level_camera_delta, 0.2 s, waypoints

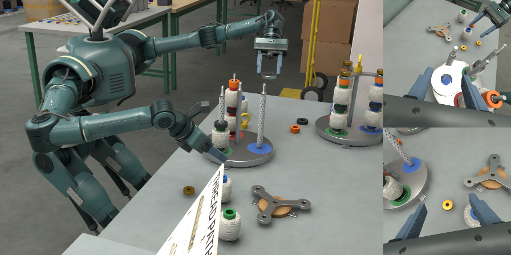R 69 566 1087, 68 67 32, 42 1 -91, 77. L 256 426 1384, -14 67 -73, -98 0 19, 52. Base. Camera 698, 0 41 91, 100 0 0

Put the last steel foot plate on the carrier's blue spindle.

R507506449499503500500 L485485455500501499490
